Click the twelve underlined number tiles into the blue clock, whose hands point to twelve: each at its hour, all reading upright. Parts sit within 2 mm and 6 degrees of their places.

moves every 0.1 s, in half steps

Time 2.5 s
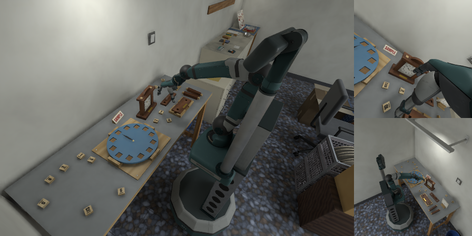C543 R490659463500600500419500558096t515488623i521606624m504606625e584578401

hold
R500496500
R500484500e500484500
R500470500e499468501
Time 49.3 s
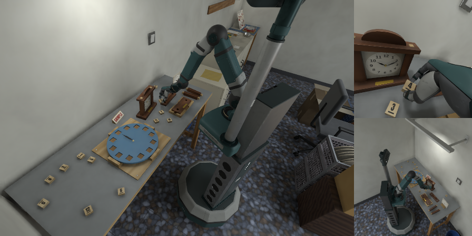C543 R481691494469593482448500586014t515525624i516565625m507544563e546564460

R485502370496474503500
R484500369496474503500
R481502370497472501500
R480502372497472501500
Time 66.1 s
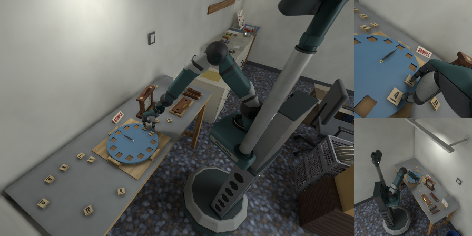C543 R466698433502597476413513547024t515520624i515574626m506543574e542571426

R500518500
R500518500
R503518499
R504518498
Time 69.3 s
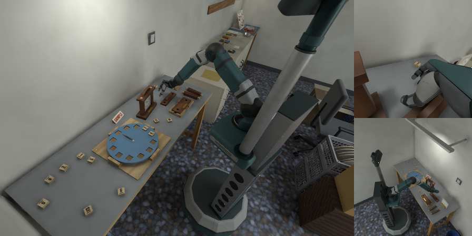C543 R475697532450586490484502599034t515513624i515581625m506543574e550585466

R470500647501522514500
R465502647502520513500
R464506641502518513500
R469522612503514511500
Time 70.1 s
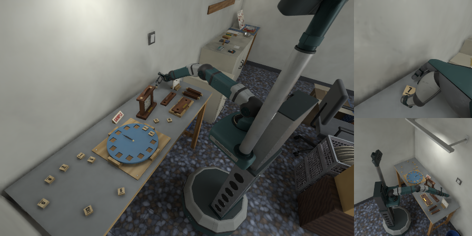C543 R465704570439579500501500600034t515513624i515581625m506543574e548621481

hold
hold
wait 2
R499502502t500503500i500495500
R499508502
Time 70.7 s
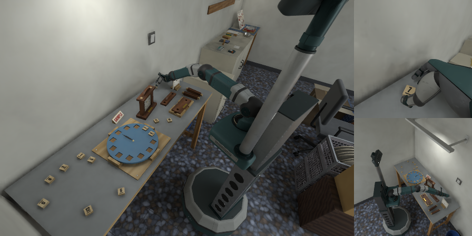C543 R465704570439579500501500600033t515513624i515580625m506543574e548622481

R499518502t500503500i500495500
R499526502t501504500i500496500
R502524501i500496500
R502514501t500504500i500496500
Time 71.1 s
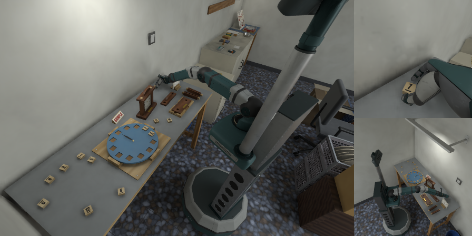C543 R464709571439579500501500600026t515518624i515574625m506543574e548626482

Rt500504500i500496500
R500502500t500504500i500496500
Rt500505500i500496500
Rt500504500i500496500
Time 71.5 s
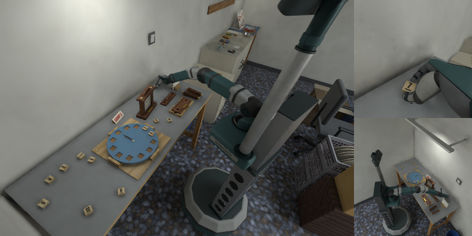C543 R465710571439579501501500600019t515522624i516569625m506543574e548627482

R500500500t500505500i500496500
Rt500505500i500496500
Rt500502500i500499500
Rt500505499i500495499m500500499
R500498500t500509498i501491498m500500497
R500488500
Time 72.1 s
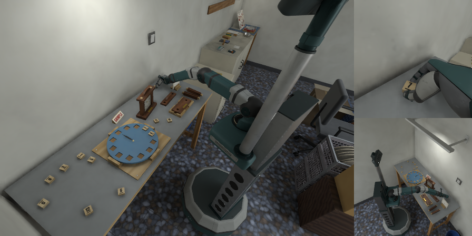C543 R464710571439579501501500600014t515526625i515567625m506543573e548627482

R500472500t500510498i501490498m500500497
R501446498m500500497
R505428491m500500497
R515444467499498497500m500500497
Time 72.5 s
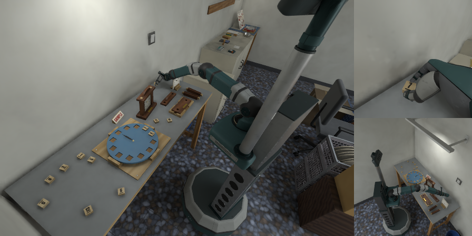C543 R465699570438579501501500600014t515526625i515566626m506544569e548617481

R527470437499496497500
R540488400500494500500m500500497
R550498371500492500500
R552500359498492499500m500500497
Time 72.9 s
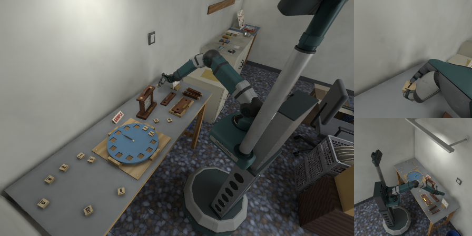C543 R474695550439579499497499600014t515526625i515566626m506544565e551595474

R549502357497490498500
R541502359499488497500
R537502362499486497500t501510497m500501499
R531502363498486499500
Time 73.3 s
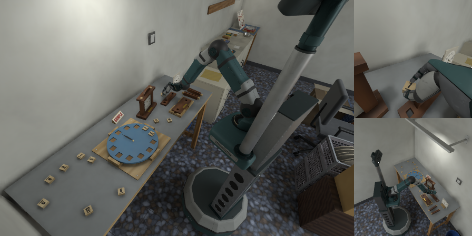C543 R484695520440580494489499599014t515526625i515566626m506544563e553580463

R526502365498484499500
R520502366498482499500
R517502368498482499500
R511500370498480499500
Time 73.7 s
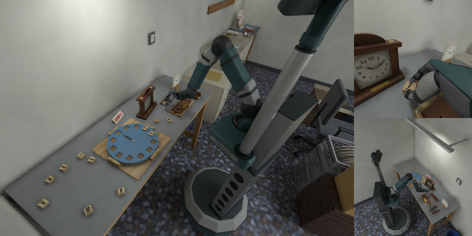C543 R490695492441580487477499597014t515526624i515566626m506545563e553572453

R506500371498478499500
R501502375498476499500
R495502377500474500500
R491502377500472500500
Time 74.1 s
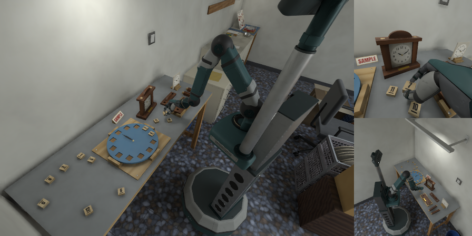C543 R491695465445580477461499592014t515526624i515566626m506545563e550569443

R487502379498472499500
R481500382498472499500
R477500385500472500500
R474500385500472500500
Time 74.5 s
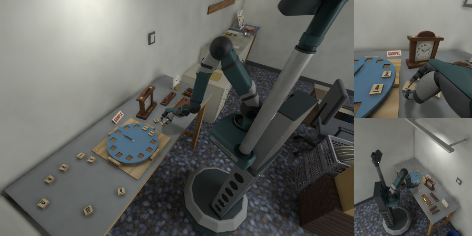C543 R488695441452581466443500582014t515526624i515566626m506545563e547568432

R469502387498472499500
R463500388498472499500
R460500391500472500500
R454500392499474502500
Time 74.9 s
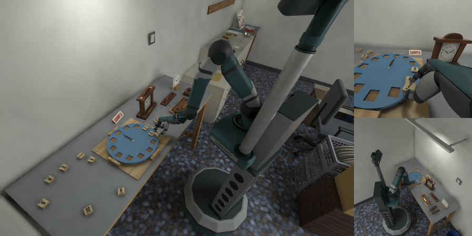C543 R481695418460581457427500568014t515526624i515566626m506545563e544568421

R450500395499476502500
R444500398500478500500
R442500401500480500500
R444500409500482500500
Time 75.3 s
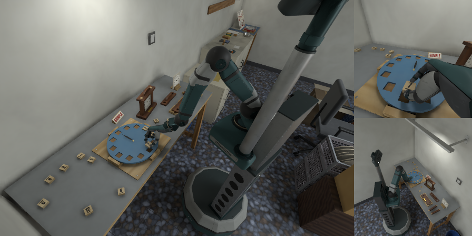C543 R470695396468581451417500555014t515526624i515566626m506545563e541571411

R449502424500486500500
R465506449500490500500
R481510473
R493508489
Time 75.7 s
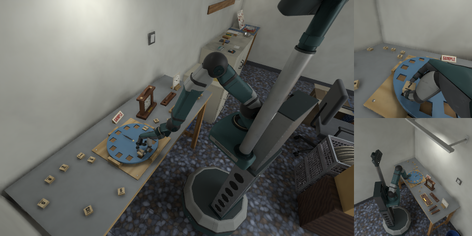C543 R462697385472581449413500549014t515526624i515566626m506545563e538575406

R499506497
R500504500
hold
hold
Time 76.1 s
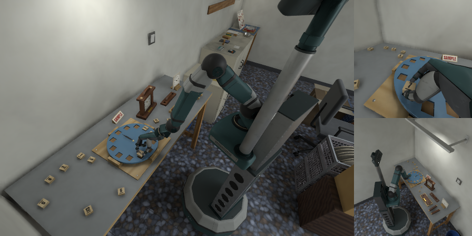C543 R462698385472581449413500549014t515526624i515566626m506545563e537576405

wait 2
R501500498499502502500
R501502498496502502500
R500508500496502502500
R500512500496504502500t501509499i501489497
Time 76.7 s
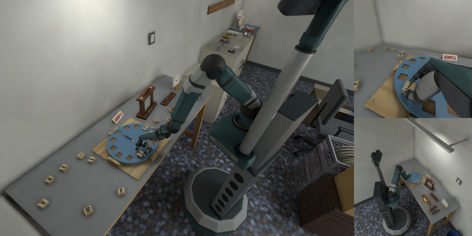C543 R462698385470580448413500550014t515526624i515566626m506545563e536577405

R500516500
R500516500
R500510500
R500506500500500500500
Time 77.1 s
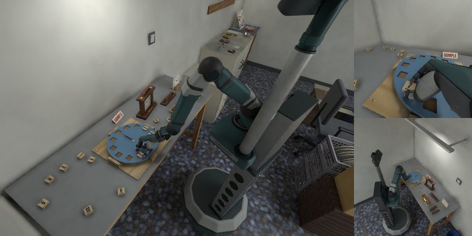C543 R461701385469579447414500551014t515526625i515566625m507545563e534579405

hold
hold
hold
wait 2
Rt501505499i501495499
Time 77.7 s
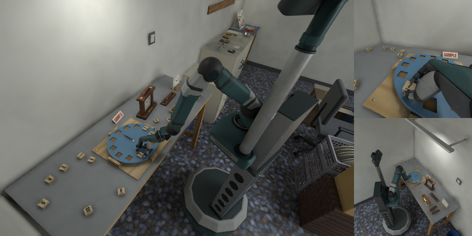C543 R462701385469579447414500551014t515526625i515566625m507545563e534579405

R500500500t500499500i500499500
Rt500498500i500502500
R500498500t500496500i500504500
R500494500t500494500i500507500m500500502
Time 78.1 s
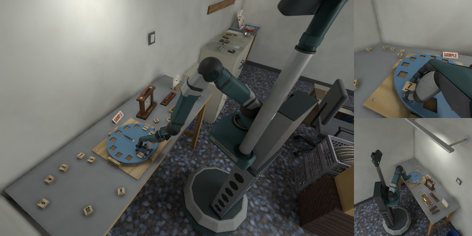C543 R462701384469579447414500551019t515523625i515569626m506545563e534579405

R502490501t500496500m500500506
R503484499501500498500i500503500
R506480497501498494500m500500506
R514484492504498486500m500499505
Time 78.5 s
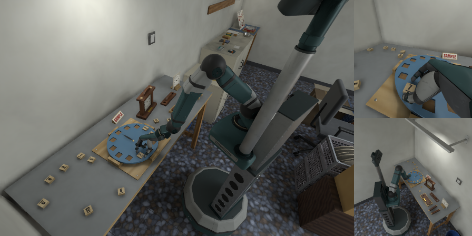C543 R463698384472580447413503550024t515520625i515574626m507544570e537576405

R520492486505496480500i500499500m500499505
R520496486505496480500t500501500
R516496488504496481500
R510504494
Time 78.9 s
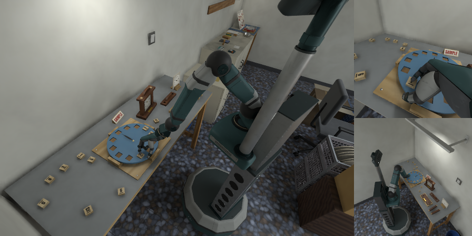C543 R467697381485585449413513548023t515520625i515573626m507543574e541572404

R504512498
R501518498
R501520498i500501500
R502522497
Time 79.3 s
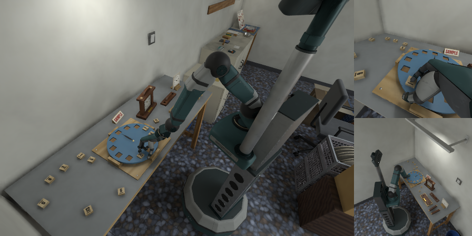C543 R467699382484585449413512548021t515520625i516570625m507543574e539573404

R503522495500500496500
R505520496i499504501
R506520494i498506501
Ri498507501
Ri497508501
R506516494i497508501
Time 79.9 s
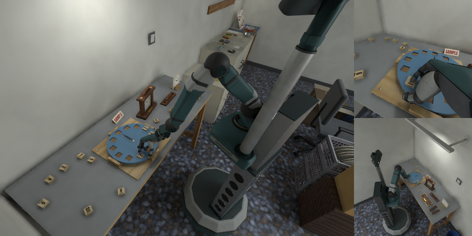C543 R467699382484585449413512548021t515521625i516570624m507543574e539574404

R506504494i496509502
R506484494i496509502
R504448498i497508501
R503416506501500498500i500501500
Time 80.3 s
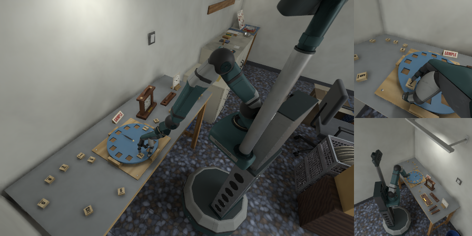C543 R467691382486585450413514548025t515521625i513579626m507543574e543570405

R509426533505502496500i501496499
R515456562508504491500i502495499
R520480593510508487500
R525494616513510486500
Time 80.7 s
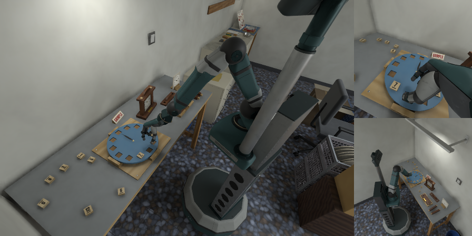C543 R471683398489589455417516553023t515520625i515574625m507543574e553561411

R526498626514510485500
R527500629512510484500
R527500632510510483500
R528500634508512482500
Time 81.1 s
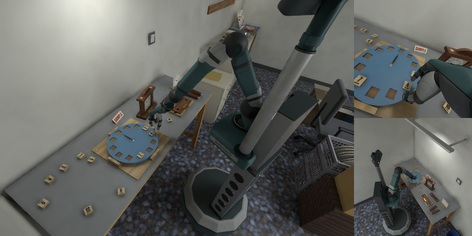C543 R478683425498593463424522561023t515521625i515574625m507543574e557559420

R527500636508512482500
R527500636507510481500
R527500629506510482500
R525502612502508485500
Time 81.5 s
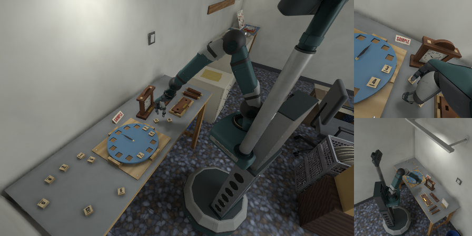C543 R484683452507594466432530567023t515521625i515574625m507543574e558560431

R519502578502506489500
R510500545
R506500522501500498500
hold
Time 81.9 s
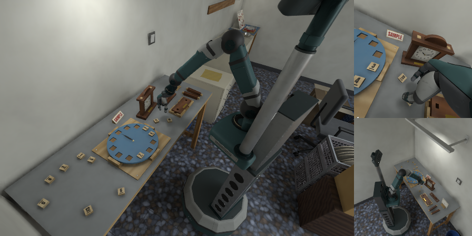C543 R486683460510594466434532568023t515521625i515574625m507543574e558561435

hold
hold
hold
B500500504
B500500510
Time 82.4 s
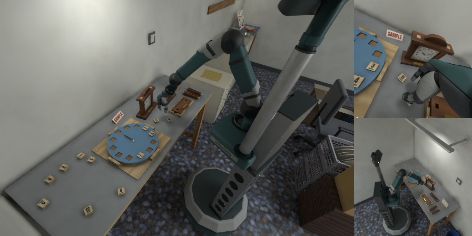C543 R486683460510594466434532568023t515521625i515574625m507543574e558561435

B500500516
B500500523
R498500499 B500500530
B500500536
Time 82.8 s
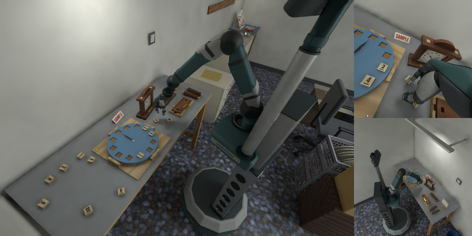C543 R482683451513594467430532564023t515521625i515574625m507543574e555561431

B500500541
B500500547
B500500552
B500500557
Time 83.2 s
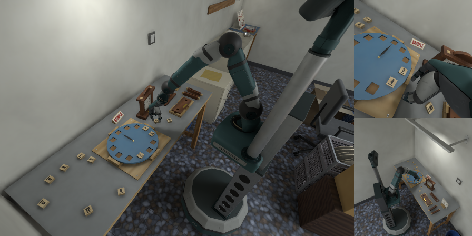C543 R477683433517594469421532553023t515521625i515574625m507543574e552561423

B500500562
R501500499 B499500567
B499500571
B500500574
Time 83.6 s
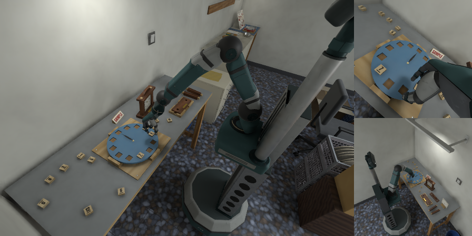C543 R474683405523594473412532536023t515521625i515574625m507543574e549561411

B500500577
B500500579
B500500581
R499500498 B500500583
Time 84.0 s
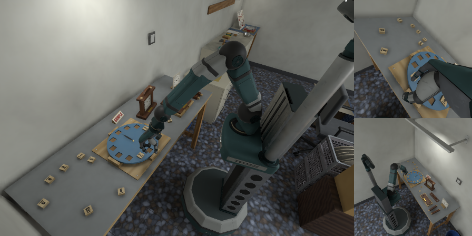C543 R477683372529594480406532514023t515521625i515574625m507543574e549561396

R499500498 B499500584
B499500584
B500500584
B500500583
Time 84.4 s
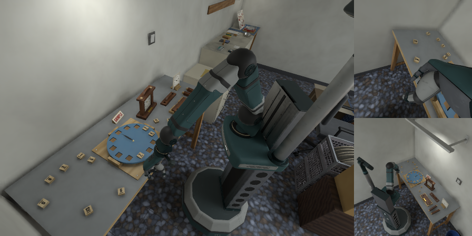C543 R490683339533594488406532490023t515521625i515574625m507543574e553561381

B500500581
B500500580
B500500578
B500500574
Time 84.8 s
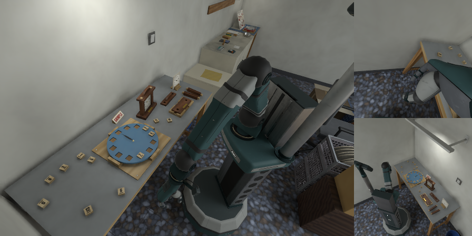C543 R509683311535594496411532467023t515521625i515574625m507543574e560561368

B500500571
B499500568
B499500563
R499500502 B500500559
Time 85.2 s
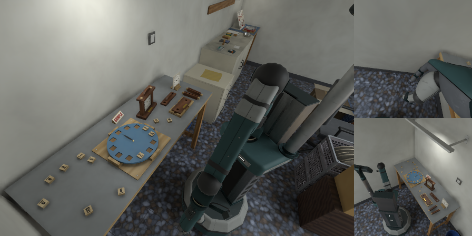C543 R531683293535594503420532449023t515521625i515574625m507543574e569561358

B500500554
B500500548
B500500542
B500500537
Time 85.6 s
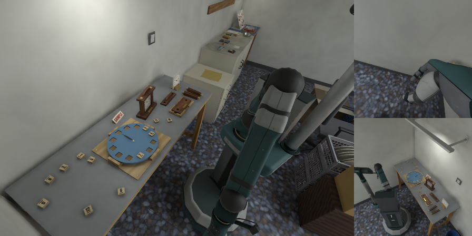C543 R548683282534594509429532438023t515521625i515574625m507543574e576561352

B500500531
B500500525
B500500518
R497500501 B500500511
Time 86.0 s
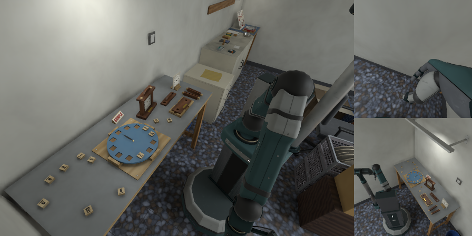C543 R558683277533594511434532432023t515521625i515574625m507543574e580561350

hold
B505500496
B514500485
B525500472
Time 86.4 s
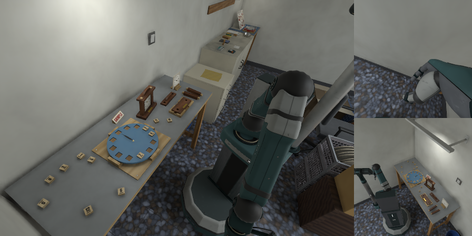C543 R555683276533594511433531433023t515521625i515574625m507543574e578561348

R496502500 B535499461
R496500500 B544498451
B551498444
B557497439
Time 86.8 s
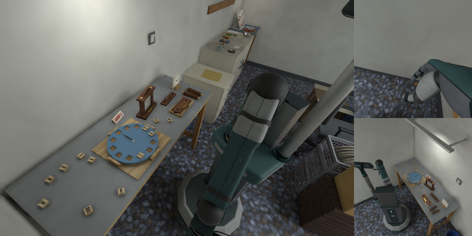C543 R522683274534594506424532443023t515521625i515574625m507543574e555561342

B562496433
R497500501 B565496430
B566496431
B566496431
